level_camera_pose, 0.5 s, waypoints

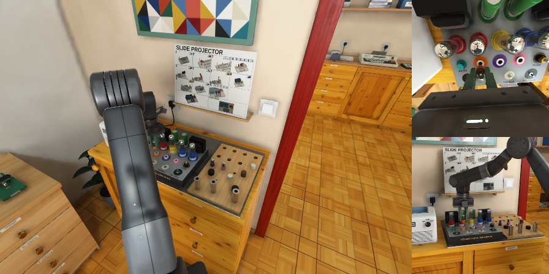R -245 566 735, 0 100 0, 89 0 -46, 20. Base. Camera 689, 0 58 81, 100 0 0
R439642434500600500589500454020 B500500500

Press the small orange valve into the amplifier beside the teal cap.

R439648434500600500589500454000
